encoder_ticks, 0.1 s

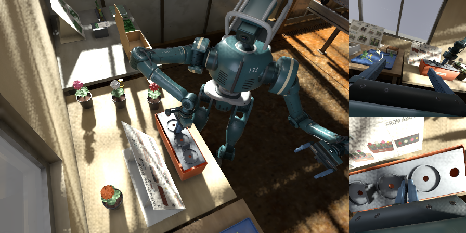R joints 109 48 -116 127 -98 80 127, 382 -207 160, 15 -16 -98, -75 -66 0, 5. L joints -1 35 39 107 -69 78 -52, 426 367 278, 64 -76 -7, -77 -64 2, 110. Torso joints 410. Base. Camera 949 -80 1045, -58 -15 -80, -32 95 5
3289,2594,725,3496,937,2961,3490,5,2034,2442,2486,3266,1259,2941,1452,110,410,0,0,2048

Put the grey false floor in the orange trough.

3243,2584,705,3489,882,2934,3512,0,2034,2442,2486,3266,1259,2941,1452,110,410,0,0,2048
